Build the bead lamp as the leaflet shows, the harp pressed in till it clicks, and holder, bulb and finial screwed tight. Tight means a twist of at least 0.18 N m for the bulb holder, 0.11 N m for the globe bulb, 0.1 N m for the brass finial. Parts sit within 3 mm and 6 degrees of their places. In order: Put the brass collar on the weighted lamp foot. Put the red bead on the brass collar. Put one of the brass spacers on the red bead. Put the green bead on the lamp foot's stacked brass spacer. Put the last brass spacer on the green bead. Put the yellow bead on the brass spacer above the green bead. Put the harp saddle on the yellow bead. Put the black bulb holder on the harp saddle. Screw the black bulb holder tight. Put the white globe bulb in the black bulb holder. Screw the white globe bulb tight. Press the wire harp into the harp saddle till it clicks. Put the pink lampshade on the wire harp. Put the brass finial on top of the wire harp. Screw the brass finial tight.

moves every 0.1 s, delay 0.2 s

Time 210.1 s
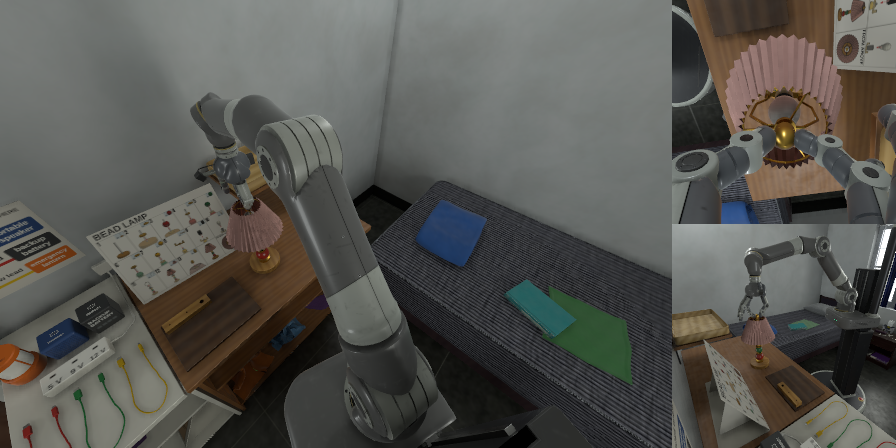C547 R425637404500600500450500587015t500481675i530596676m500519677r470595676e486550329

R501499501500550500500
R501499501500552500500
R500499500500552500500
R501499500500552500500
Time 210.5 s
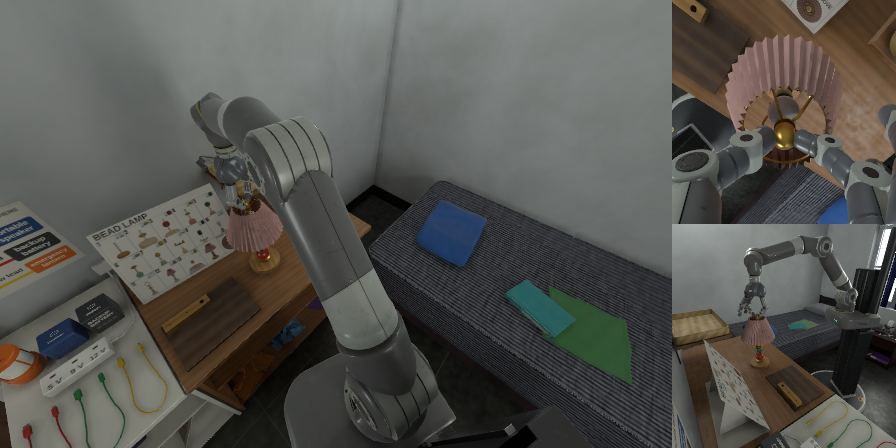C547 R425637404500600500524500597015t500481675i530596676m500519677r470595676e483550326

R501499500500552500500
R501499500500552500500
R501499500500552500500
R501499500500551500500e494501495
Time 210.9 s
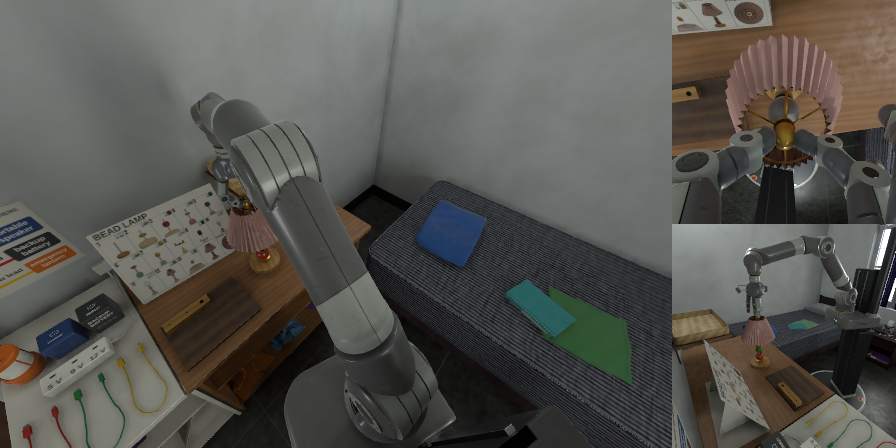C547 R425637404500600500587500550015t500481675i530596676m500519677r470595676e479551323

R501499500500551500500
R501499500500552500500
R500499500500552500500
R501499500500548499500
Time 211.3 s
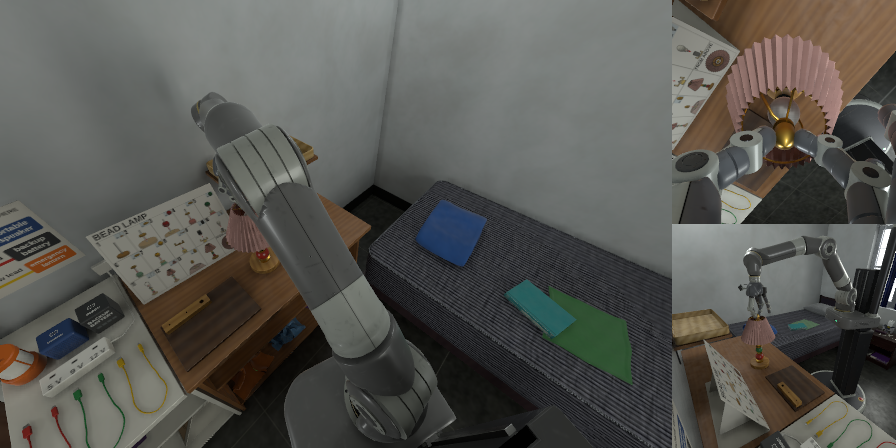C547 R425637404500600500596500473015t500481675i530596676m500519677r470595676e475551321

R501499500500530499500
R501499500501510500500
hold
hold
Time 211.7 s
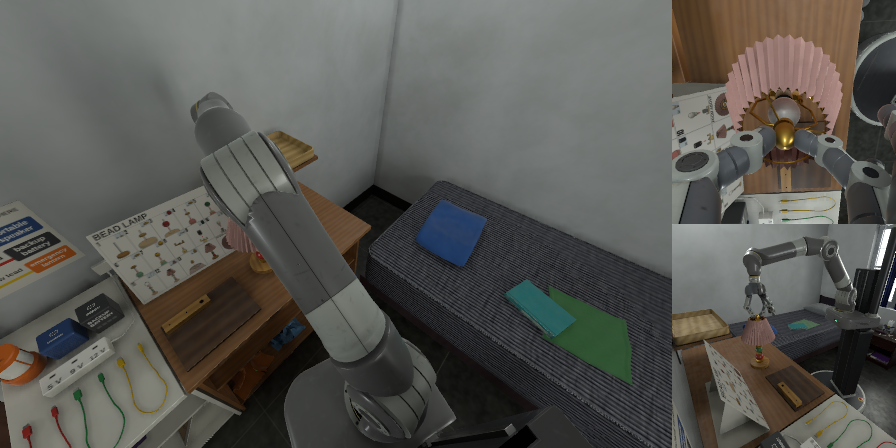C547 R425637404500600500566500425015t500481675i530596676m500519677r470595676e471552318

hold
R501499500500500500500t500514495m500479492
Rt500501500m500498500
Rt500499500m500501500
Rt500498500m500502500
Rt500497499m500503499
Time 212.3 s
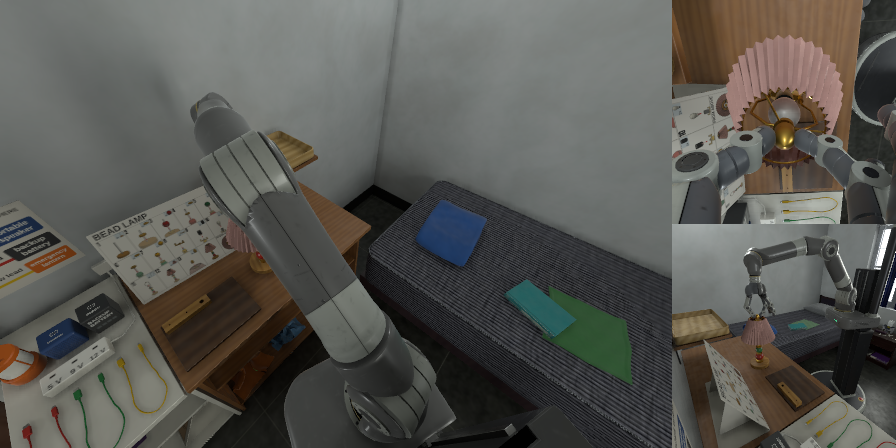C547 R425637404500600500566500425016t500480676i530596676m500519678r470595676e471552318

Rt500494499i500507497m500505499r500507497
Rt500493500i500518490m500505500r500518490
Rt500495500i500520488m500503501r500520488
R499500500500490500500i500516489r500518488
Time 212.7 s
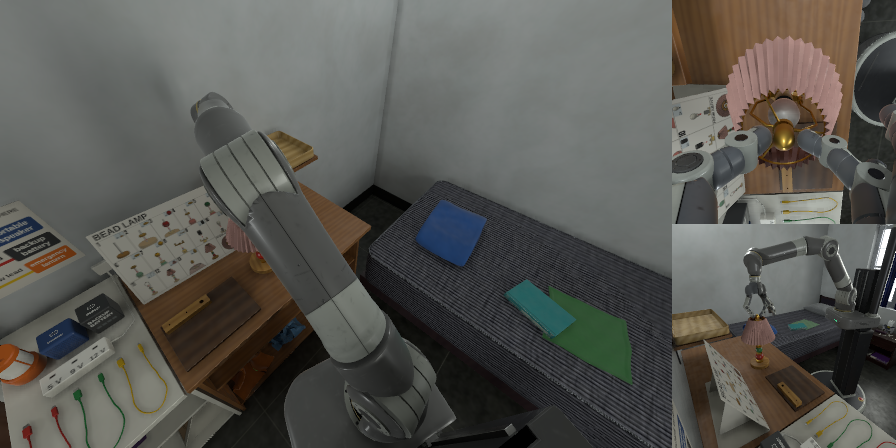C547 R425637404500600500566500425026t500475675i530599674m500524677r470599674e471552318

R500500500500469500500i500512491r500513490
R500500500500454500500i500509493r500509493
R500499500500449500500
R500499500500448500500
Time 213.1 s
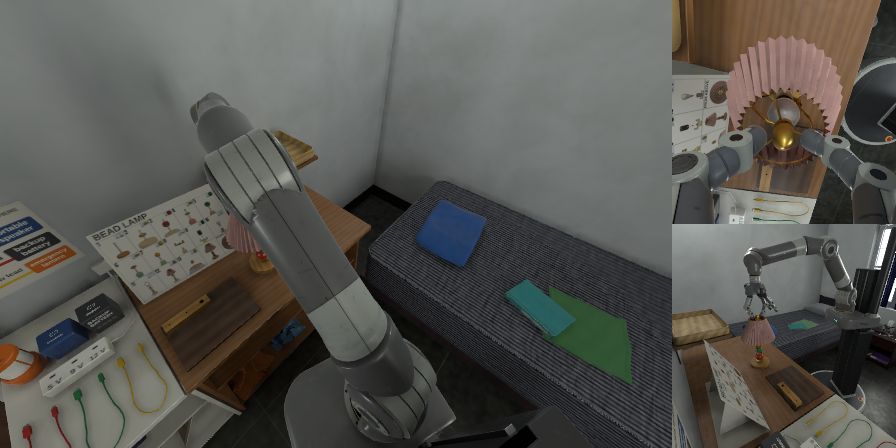C547 R425637404500600500586500449032t500471675i530620661m500526678r470621660e473552319

R500500500500448500500i500501499
R501500500500448500500
R501500500500448500500
R500500499499448500500
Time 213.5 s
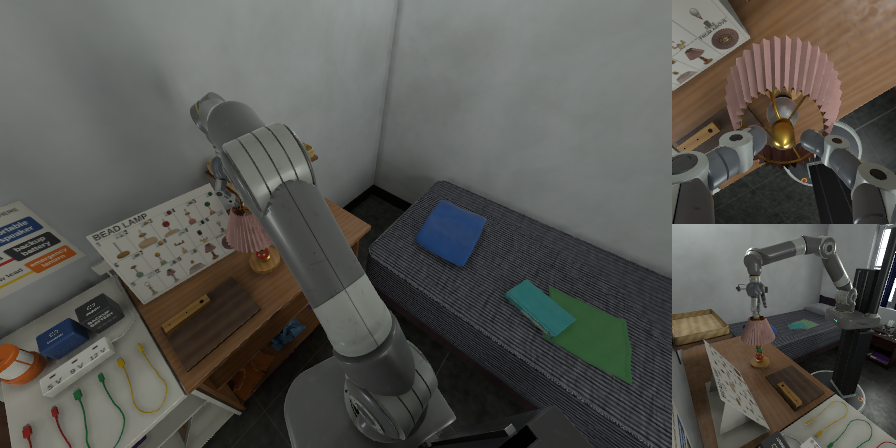C547 R425637404500600500596500527032t500471675i530624657m500526678r470624657e477551322

R500500499499448500500r500500499
R500500500500448500500
R500499500500449500500r500501499
R500499500500449500500
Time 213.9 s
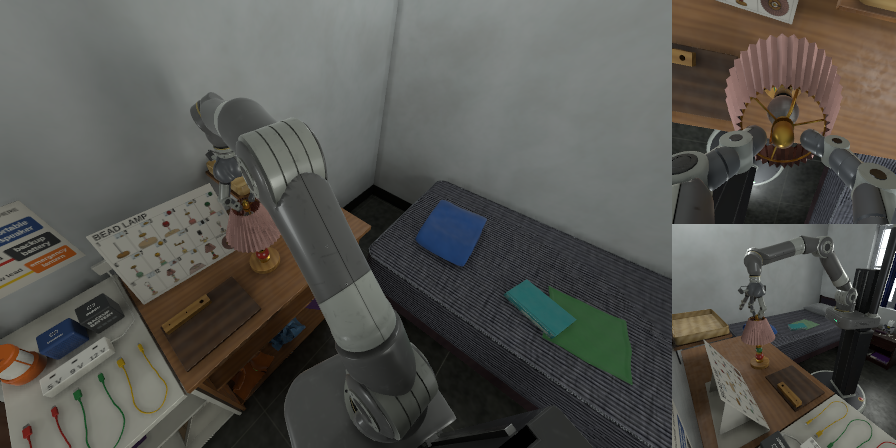C547 R425637404500600500548500588032t500471675i530625657m500526678r470623658e481550324

R500500500500448500500
R501500500500449500500
R501500500500450500500
R500500500500450500500
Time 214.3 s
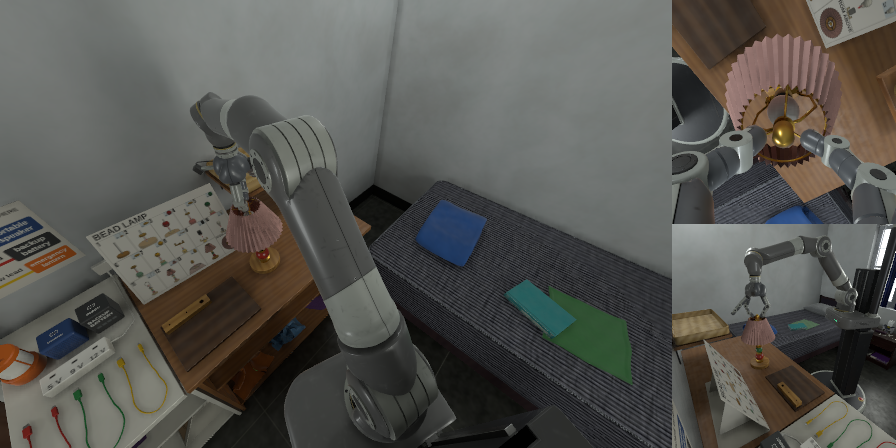C547 R425637404500600500470500595032t500471675i530625657m500526678r470625657e484550327

R500500500499451500500
R500500500500451500500
R500500500500451500500
R500500500500451500500
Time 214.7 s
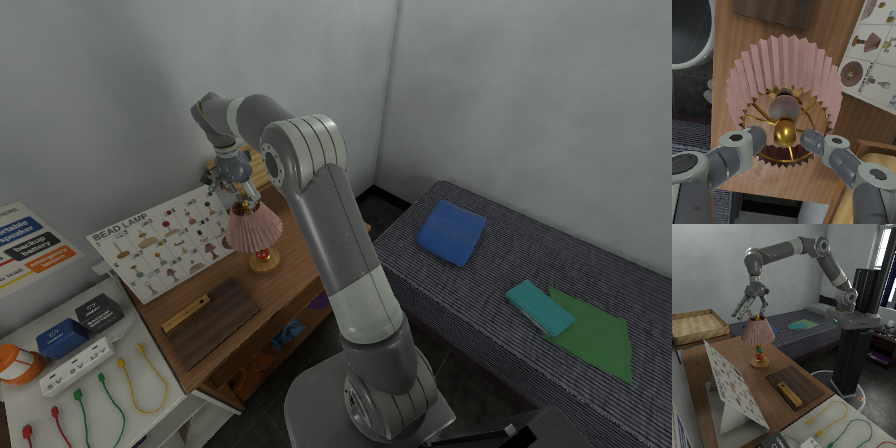C547 R425637404500600500412500548032t500471675i530625657m500526678r470625657e488550330

R500500501500451500500e509503509
R500500500500451500500
R500499500500451500500
R500500500500451500500
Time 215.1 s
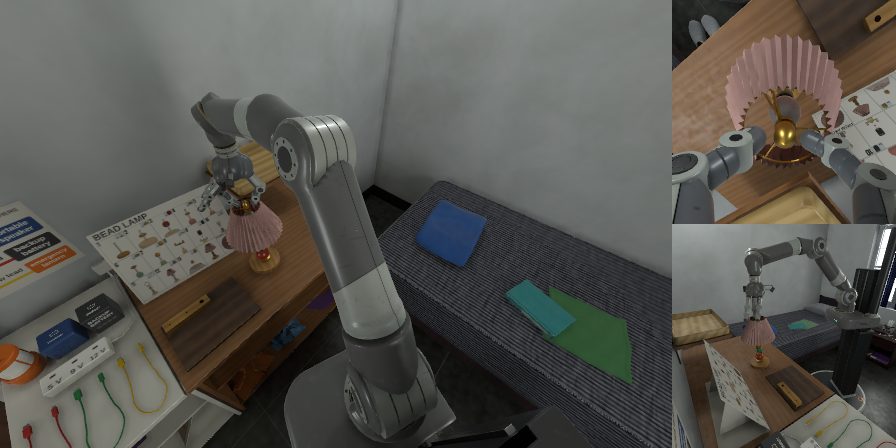C547 R425637404500600500403500474032t500471675i530625657m500526678r470625657e492551333

R500500500500451500500
R500500500500451500500
R500500500500451500500
R500500500500451500500
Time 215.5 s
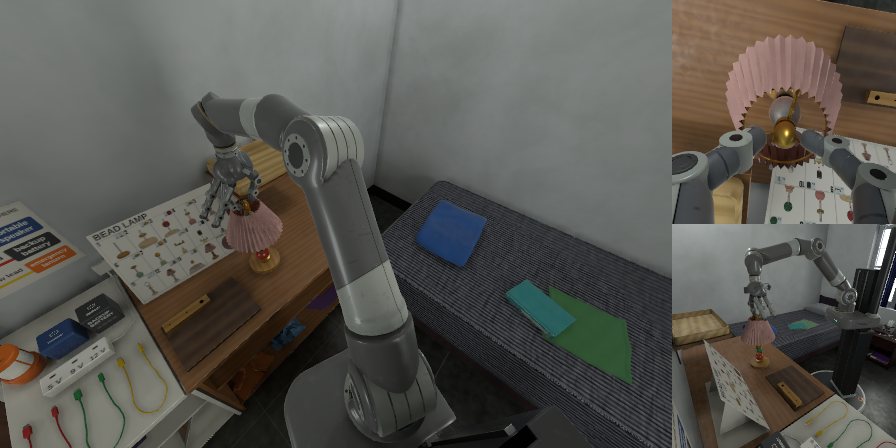C547 R425637404500600500448500415032t500471675i530625657m500526678r470625657e494552335

R500500500500466500500
R500500500500486500500
hold
hold
